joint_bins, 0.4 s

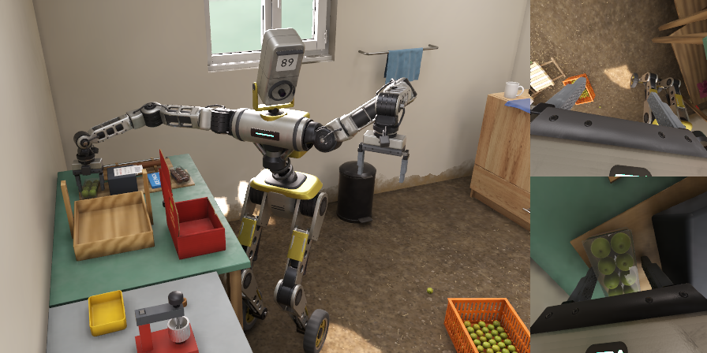R joints 104 79 -123 50 -75 77 -68, 353 -675 25, 1 0 -100, -59 81 0, 76. L joints 13 129 -7 92 129 -96 -3, 311 482 310, 0 0 -100, 0 -100 0, 110. Torso joints 353. Base. Camera 1586 769 909, -80 -42 -43, -46 89 -1

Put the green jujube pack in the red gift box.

128 128 128 128 128 128 128 163 128 128 128 128 128 128 128 255 128 128 128 128
